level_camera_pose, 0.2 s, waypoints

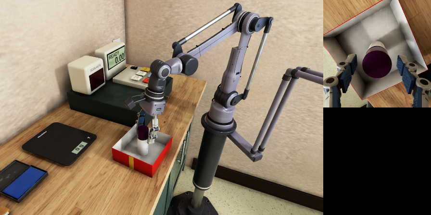R -29 478 544, -17 98 -12, -57 0 83, 68. Camera 578, 3 56 83, 100 -6 0
R493620386483598488443500583068

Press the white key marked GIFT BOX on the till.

R495608389484598489449501586060
